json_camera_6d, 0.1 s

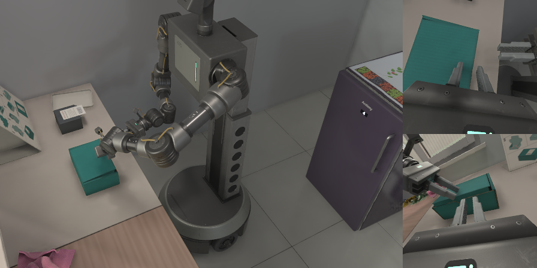R -392 23 1923, -80 49 -36, -58 -44 69, 15. L -430 81 1853, -31 19 93, 89 -30 35, 32. Base. Camera 1457, 3 -73 -69
{"right": {"position": [-0.392, 0.023, 1.923], "rotation": [-0.178, -0.751, -0.636, -0.578, -0.443, 0.685], "gripper": 0.015}, "left": {"position": [-0.430, 0.081, 1.853], "rotation": [-0.345, -0.936, 0.074, 0.886, -0.299, 0.353], "gripper": 0.032}, "base": [0.000, 0.000, 0.000]}

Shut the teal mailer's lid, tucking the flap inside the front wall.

{"right": {"position": [-0.396, 0.002, 1.945], "rotation": [-0.244, -0.827, -0.506, -0.470, -0.356, 0.808], "gripper": 0.021}, "left": {"position": [-0.429, 0.090, 1.863], "rotation": [-0.346, -0.935, 0.075, 0.886, -0.299, 0.354], "gripper": 0.032}, "base": [0.000, 0.000, 0.000]}
